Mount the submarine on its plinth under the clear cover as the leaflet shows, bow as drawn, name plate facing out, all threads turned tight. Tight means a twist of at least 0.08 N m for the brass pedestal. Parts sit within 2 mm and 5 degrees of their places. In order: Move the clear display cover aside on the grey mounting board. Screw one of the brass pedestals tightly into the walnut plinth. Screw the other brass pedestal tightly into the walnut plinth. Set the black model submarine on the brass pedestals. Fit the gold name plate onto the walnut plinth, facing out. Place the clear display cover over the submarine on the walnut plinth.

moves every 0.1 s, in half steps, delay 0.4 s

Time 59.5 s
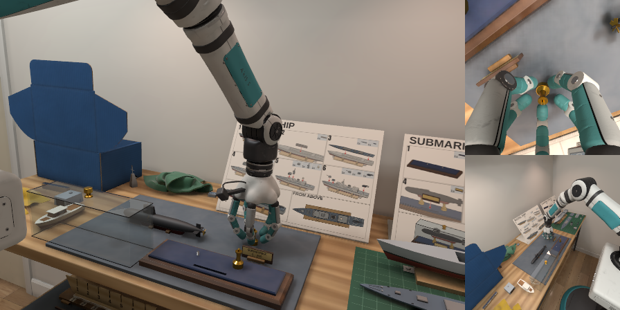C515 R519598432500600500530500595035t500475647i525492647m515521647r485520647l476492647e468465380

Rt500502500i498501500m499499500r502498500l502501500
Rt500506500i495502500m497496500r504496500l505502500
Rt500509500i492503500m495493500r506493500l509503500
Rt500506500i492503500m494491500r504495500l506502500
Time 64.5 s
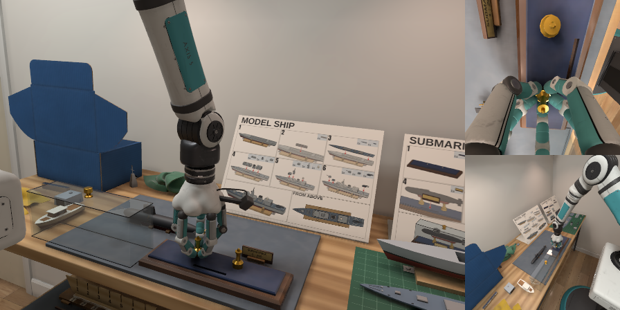C515 R488594409501600500403501476017t500484645i516495646m510513646r490513646l485495646e454443371

R499500499500604500500i488507493
R499500499500604500500l513501493
R499500499500604500500
R500500500500606500500
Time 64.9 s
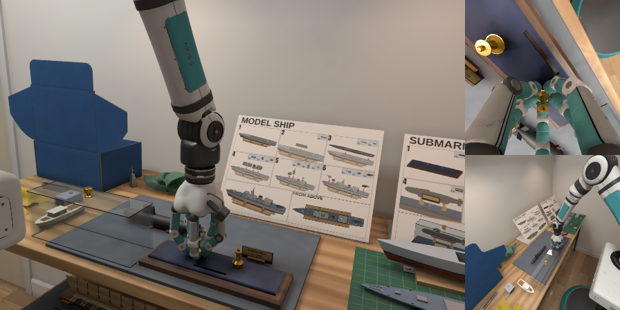C515 R488594409500600500413500550016t500484646i516494646m511512645r491513646l486495646e455443371

R500500500501606501500
R500500500501604501500
R500500500500604500500
R500500500500604500500
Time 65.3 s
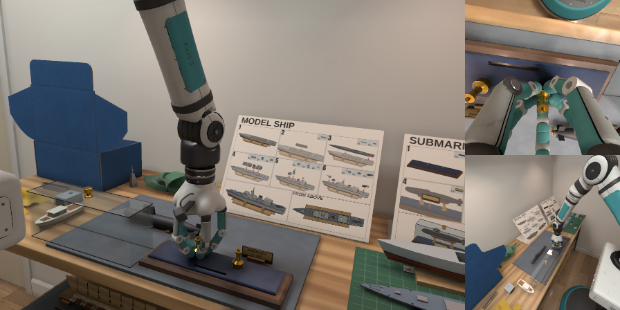C515 R489594408500600500472500596016t500484646i516495646m510513645r491513646l486495646e455443371

R500500500501604499500
R500500500501604499500
R500500500500604500500
R500500500500604500500t501509496
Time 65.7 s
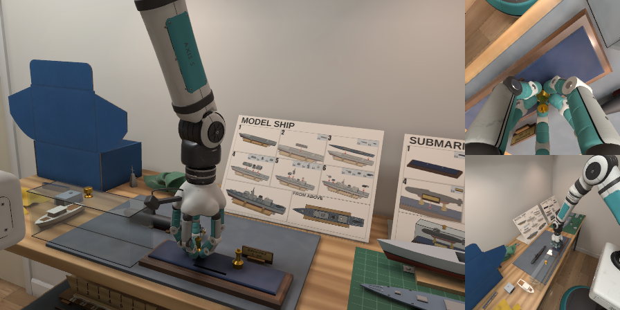C515 R488594408500600500556500583016t500484646i516495646m510513645r491513646l486495646e455443371

R500500500500604500500
R500500500501604499500
R501500499501604499500t501509495i487507492m492490494l513501493
R501500499500604500500
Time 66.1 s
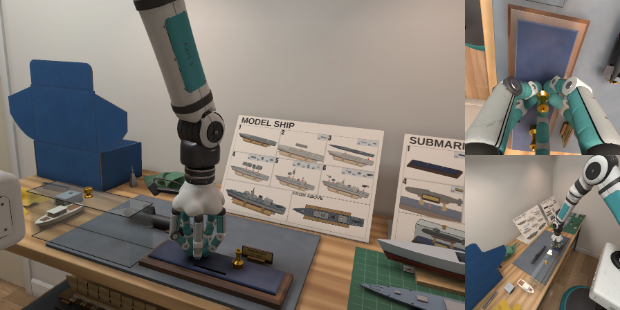C515 R488594408500600500595500530016t500484646i516495646m510513645r491513646l486495646e455443371

R501500499500606500500
R501500499501606499500
R501500499501604499500
R501500499500604500500
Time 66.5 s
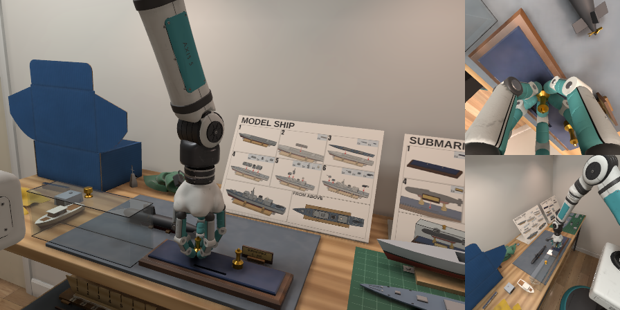C515 R488594408500600500585500447016t500485646i516495646m510513646r490513646l486495646e455443371

R501500499500604500500
R501500499500584500500
R501500499500544500500
hold
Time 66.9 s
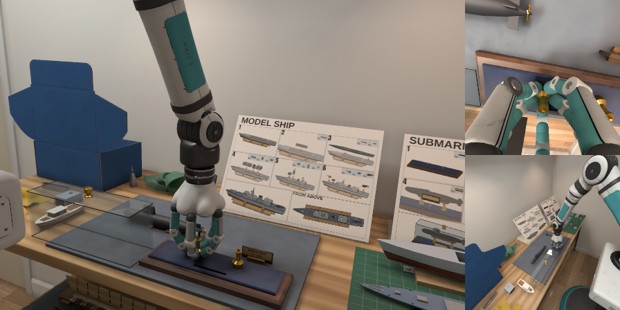C515 R488594409500600500523500403016t500485646i516495646m510513646r490513646l486495646e455443371

hold
R500500497t501507496i490505494m494492495r507494496l510501495
Rt500503499i496502498m498497498r503498499l504500498
Rt500499500i501500500m500501500r499500500l499500500
